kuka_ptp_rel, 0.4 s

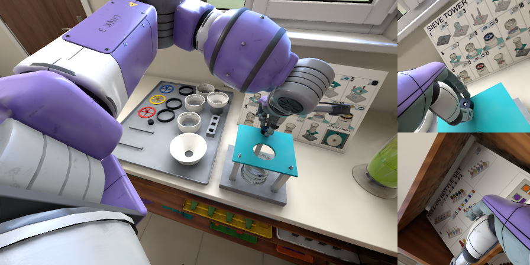R joints -38 16 5 130 66 41 43, 264 -315 94, 98 21 0, 21 -98 0, 96, tips 15 -12 123, 21 106 124, 4 106 125, -13 107 122. L joints 136 42 -115 117 62 -88 117, 519 184 167, 0 0 -100, -77 -63 0, 20, tips 16 -30 124, 24 -64 125, 6 -64 125, -10 -40 62. Torso joints 399. Base. Head 50 46. Camera 148 61 499, 45 53 -72, 76 -65 0

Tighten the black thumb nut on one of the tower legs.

R: PTP_REL {A1 -0.02, A2 0.03, A3 0.05, A4 0.01, A5 0.03, A6 -0.01, A7 0.05}
L: PTP_REL {A1 3.51, A2 13.71, A3 -4.34, A4 2.17, A5 -0.46, A6 31.46, A7 -47.43}
L: GRIP(4.6)
L: SET_middle({middle_x 0.0, middle_y 1.5, middle_z -0.6})
L: SET_ring({ring_x 0.0, ring_y -1.0, ring_z -2.9})
